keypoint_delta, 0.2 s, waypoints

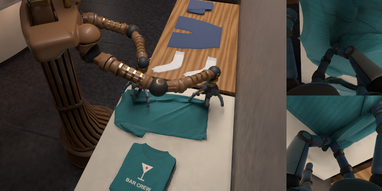R 451 1287 1184, 0 100 0, 20 0 98, 1, tips 0 -23 176, 116 0 177, 0 -3 176, -115 0 177. L -56 1272 1208, -20 94 -26, 57 33 75, 0, tips 0 6 180, 115 0 177, -1 -14 182, -115 0 177. Base. Camera 2131, 0 72 70, 100 0 0

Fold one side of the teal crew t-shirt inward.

R499503498501500504499500495t500519488i500500500m499471475r499500500 L499506497498498495504501502t500485491i499500500m500524486r500500500 B500500500
